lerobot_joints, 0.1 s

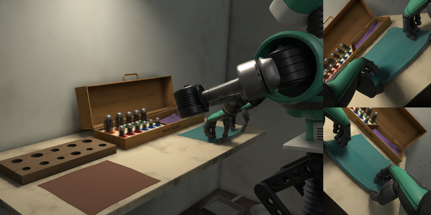R joints -44 109 21 126 39 -32 67, 439 -254 803, -1 2 -100, 96 27 -1, 36, tips 15 21 124, 21 72 126, 4 72 125, -13 72 121, -28 74 109. L joints 73 20 -93 112 26 -86 88, 424 -62 803, 1 0 -100, -99 12 -1, 37, tips 15 -21 124, 21 -72 125, 4 -72 125, -13 -73 122, -28 -75 109. Torso joints 225. Base. Camera -275 1065 1209, 66 -72 -21, -73 -68 2
{"right_j1.pos": -44.3, "right_j2.pos": 109.2, "right_j3.pos": 21.0, "right_j4.pos": 126.3, "right_j5.pos": 38.6, "right_j6.pos": -31.6, "right_j7.pos": 66.9, "right_grip.pos": 38, "right_thumb_x.pos": 15.0, "right_thumb_y.pos": 21.3, "right_thumb_z.pos": 124.4, "right_index_x.pos": 21.1, "right_index_y.pos": 72.1, "right_index_z.pos": 125.8, "right_middle_x.pos": 3.9, "right_middle_y.pos": 72.4, "right_middle_z.pos": 125.4, "right_ring_x.pos": -12.8, "right_ring_y.pos": 72.4, "right_ring_z.pos": 121.3, "right_little_x.pos": -27.6, "right_little_y.pos": 74.5, "right_little_z.pos": 109.0, "left_j1.pos": 73.2, "left_j2.pos": 20.2, "left_j3.pos": -92.6, "left_j4.pos": 111.8, "left_j5.pos": 26.5, "left_j6.pos": -86.4, "left_j7.pos": 87.6, "left_grip.pos": 38, "left_thumb_x.pos": 15.2, "left_thumb_y.pos": -20.9, "left_thumb_z.pos": 124.2, "left_index_x.pos": 21.4, "left_index_y.pos": -72.4, "left_index_z.pos": 125.2, "left_middle_x.pos": 3.9, "left_middle_y.pos": -72.5, "left_middle_z.pos": 125.3, "left_ring_x.pos": -12.6, "left_ring_y.pos": -72.6, "left_ring_z.pos": 122.0, "left_little_x.pos": -27.8, "left_little_y.pos": -75.1, "left_little_z.pos": 109.1, "t1.pos": 225.3, "forward.pos": 0.0, "left.pos": 0.0, "turn_left.pos": 0.0}

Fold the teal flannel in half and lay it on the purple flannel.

{"right_j1.pos": -42.9, "right_j2.pos": 108.4, "right_j3.pos": 20.2, "right_j4.pos": 126.9, "right_j5.pos": 39.3, "right_j6.pos": -31.9, "right_j7.pos": 65.9, "right_grip.pos": 38, "right_thumb_x.pos": 14.9, "right_thumb_y.pos": 21.4, "right_thumb_z.pos": 124.4, "right_index_x.pos": 20.9, "right_index_y.pos": 72.9, "right_index_z.pos": 125.3, "right_middle_x.pos": 3.8, "right_middle_y.pos": 72.7, "right_middle_z.pos": 125.3, "right_ring_x.pos": -13.2, "right_ring_y.pos": 71.6, "right_ring_z.pos": 121.9, "right_little_x.pos": -28.3, "right_little_y.pos": 74.2, "right_little_z.pos": 109.6, "left_j1.pos": 73.3, "left_j2.pos": 20.1, "left_j3.pos": -92.4, "left_j4.pos": 112.5, "left_j5.pos": 26.6, "left_j6.pos": -87.0, "left_j7.pos": 87.8, "left_grip.pos": 38, "left_thumb_x.pos": 15.0, "left_thumb_y.pos": -20.4, "left_thumb_z.pos": 124.3, "left_index_x.pos": 21.0, "left_index_y.pos": -72.0, "left_index_z.pos": 125.4, "left_middle_x.pos": 4.0, "left_middle_y.pos": -72.5, "left_middle_z.pos": 125.2, "left_ring_x.pos": -13.0, "left_ring_y.pos": -72.4, "left_ring_z.pos": 122.4, "left_little_x.pos": -27.7, "left_little_y.pos": -75.2, "left_little_z.pos": 109.0, "t1.pos": 225.3, "forward.pos": -0.1, "left.pos": 0.0, "turn_left.pos": 0.0}
